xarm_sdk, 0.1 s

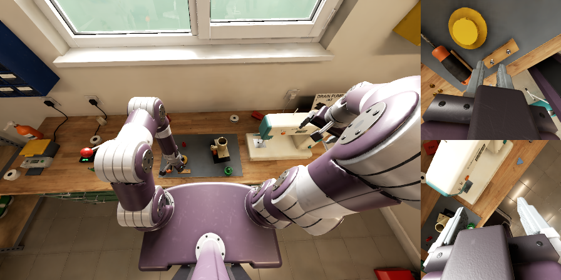R 303 -410 441, 24 -21 -95, -68 -73 -1, 94. L 304 180 69, 0 0 -100, -73 -68 0, 26. Base. Camera 10 -2 883, 52 -1 -86, -2 -100 0
right.set_servo_cartesian([303.3, -410.3, 441.2, -179.7, -18.5, -42.9])
right.set_gripper_position(850)
left.set_servo_cartesian([304.4, 179.9, 69.2, 179.9, -0.1, -47.3])
left.set_gripper_position(237)
base.move(0.0, 0.0, 0.0)

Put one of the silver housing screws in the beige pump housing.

right.set_servo_cartesian([303.3, -410.4, 441.2, -179.6, -18.4, -42.9])
left.set_servo_cartesian([304.3, 179.2, 64.3, 180.0, -0.1, -47.3])
